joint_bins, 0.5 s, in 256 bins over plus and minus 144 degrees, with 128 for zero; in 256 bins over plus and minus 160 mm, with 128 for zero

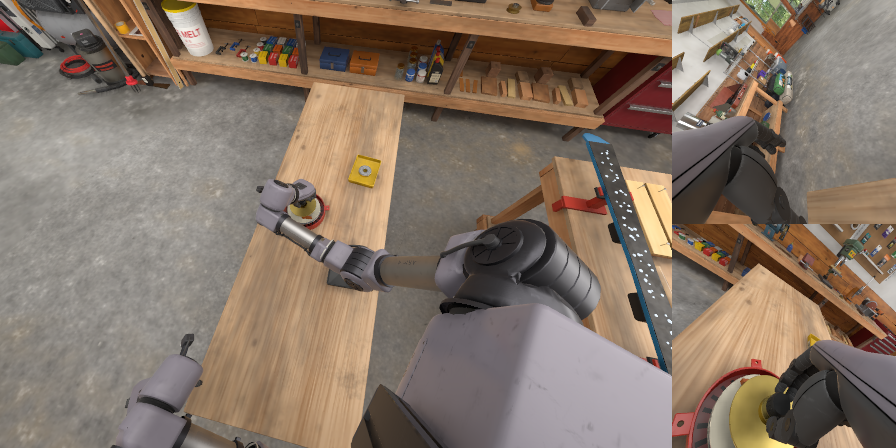R joints 25 -4 70 -41 -92 85, 540 -338 97, -1 1 -100, 8 -100 -1, 26, tips 15 24 124, 22 65 125, 5 64 125, -11 40 66, -27 38 60. L joints 4 4 121 147 99 -150, 450 295 159, -10 21 -97, -69 -72 -9, 96, tips 15 12 123, 26 -105 124, 5 -106 125, -16 -106 122, -40 -102 103. Torso joints 621. Base. Camera 193 -50 831, 23 -34 -91, -83 -55 0

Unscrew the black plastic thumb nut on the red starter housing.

117 137 148 160 146 73 16 129 143 125 127 122 126 128 120 126 128 128 123 128 128 124 128 128 128 128 128 128 255 128 128 128 128 128 128 128 128 128 128 128 128 128 128 128 128 128 128 128
